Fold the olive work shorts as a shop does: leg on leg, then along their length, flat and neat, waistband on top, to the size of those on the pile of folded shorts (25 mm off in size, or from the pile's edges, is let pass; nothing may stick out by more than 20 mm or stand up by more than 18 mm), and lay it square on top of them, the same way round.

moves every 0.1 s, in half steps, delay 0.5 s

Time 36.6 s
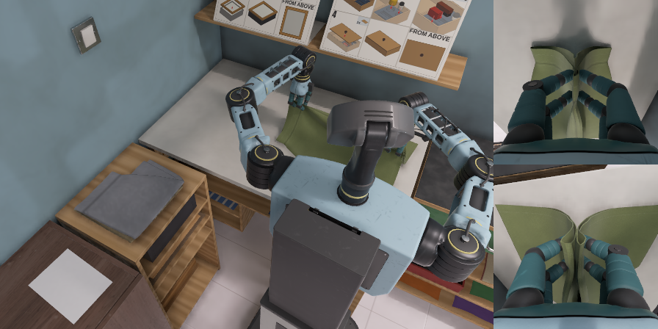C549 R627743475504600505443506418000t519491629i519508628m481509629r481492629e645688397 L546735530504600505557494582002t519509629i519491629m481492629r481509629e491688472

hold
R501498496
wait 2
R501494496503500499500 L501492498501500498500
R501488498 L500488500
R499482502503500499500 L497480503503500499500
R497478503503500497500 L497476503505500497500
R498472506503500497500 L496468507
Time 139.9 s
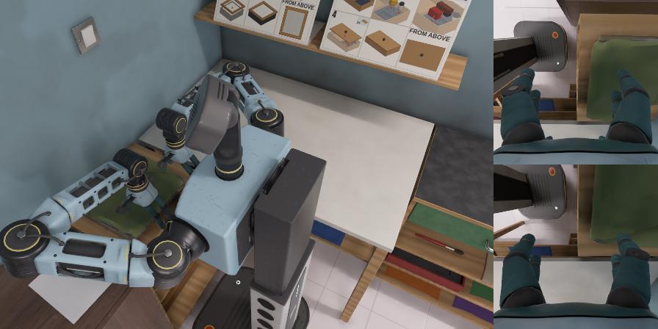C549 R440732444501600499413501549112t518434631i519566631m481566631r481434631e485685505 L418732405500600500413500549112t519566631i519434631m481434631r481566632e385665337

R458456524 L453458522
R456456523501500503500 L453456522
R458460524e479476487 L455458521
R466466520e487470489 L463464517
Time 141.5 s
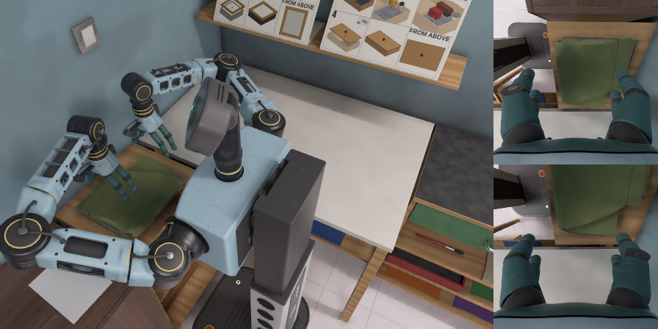C549 R419712456500600500413500549112t518434631i519566631m481566631r481434631e478675501 L396712415500600500413500549112t519566631i519434631m481434631r481566632e387662339

hold
hold
hold
hold
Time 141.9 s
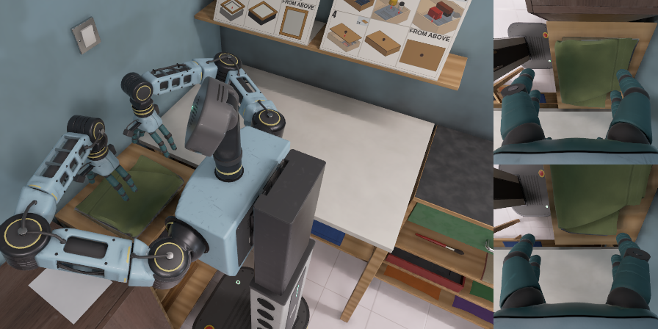C549 R419712456500600500413500549112t518434631i519566631m481566631r481434631e478675501 L396712415500600500413500549112t519566631i519434631m481434631r481566632e387662339

done
